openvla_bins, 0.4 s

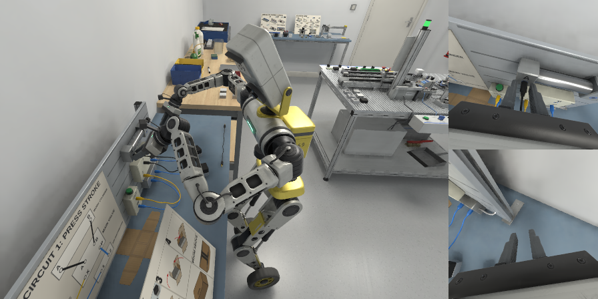R -334 -133 1238, -49 85 18, -64 -50 59, 24. L -320 17 834, -80 45 39, 2 -62 78, 24. Base. Camera 834, 2 -78 -62

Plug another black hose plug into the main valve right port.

132 150 126 126 112 107 57 147 110 112 129 130 128 57 128 128 128
